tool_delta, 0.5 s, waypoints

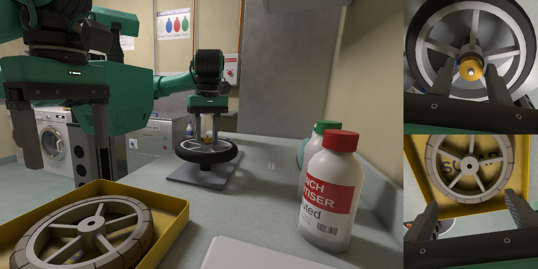R -189 89 274, 1 100 0, -38 0 -92, 89. L 18 136 559, 0 100 0, -97 0 -24, 41. Base. Camera 248, 1 22 97, 100 -2 0

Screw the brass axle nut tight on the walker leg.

R500500500 L500500500500500401501 B500500500
